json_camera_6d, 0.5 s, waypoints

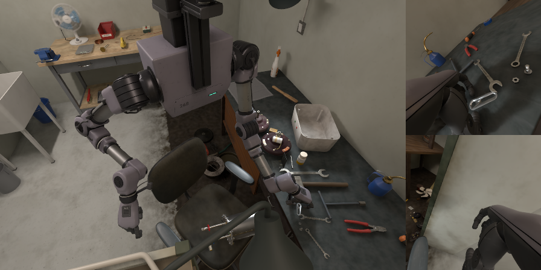R -256 370 827, 6 68 73, 5 73 -68, 25, tips 15 18 109, 23 74 110, 5 43 74, -11 40 66, -27 38 60. L 506 372 1067, 6 68 73, -99 -7 15, 20, tips 15 -22 108, 23 -69 109, 5 -43 74, -11 -40 66, -27 -38 59. Base. Camera 1818, -6 -68 -73
{"right": {"position": [-0.256, 0.370, 0.827], "rotation": [0.997, -0.080, -0.009, 0.052, 0.729, -0.683], "gripper": 0.025, "thumb": [0.015, 0.018, 0.109], "index": [0.023, 0.074, 0.110], "middle": [0.005, 0.043, 0.074], "ring": [-0.011, 0.040, 0.066], "little": [-0.027, 0.038, 0.060]}, "left": {"position": [0.506, 0.372, 1.067], "rotation": [-0.157, 0.727, -0.669, -0.986, -0.074, 0.150], "gripper": 0.020, "thumb": [0.015, -0.022, 0.108], "index": [0.023, -0.069, 0.109], "middle": [0.005, -0.043, 0.074], "ring": [-0.011, -0.040, 0.066], "little": [-0.027, -0.038, 0.059]}, "base": [0.000, 0.000, 0.000]}

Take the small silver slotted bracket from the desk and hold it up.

{"right": {"position": [-0.256, 0.370, 0.827], "rotation": [0.997, -0.080, -0.009, 0.052, 0.729, -0.683], "gripper": 0.025, "thumb": [0.016, 0.018, 0.109], "index": [0.024, 0.074, 0.110], "middle": [0.005, 0.043, 0.074], "ring": [-0.011, 0.041, 0.066], "little": [-0.027, 0.038, 0.060]}, "left": {"position": [0.505, 0.374, 1.069], "rotation": [-0.155, 0.729, -0.667, -0.986, -0.073, 0.149], "gripper": 0.012, "thumb": [0.016, -0.027, 0.109], "index": [0.022, -0.063, 0.109], "middle": [0.005, -0.043, 0.074], "ring": [-0.011, -0.040, 0.066], "little": [-0.027, -0.038, 0.059]}, "base": [0.000, 0.000, 0.000]}
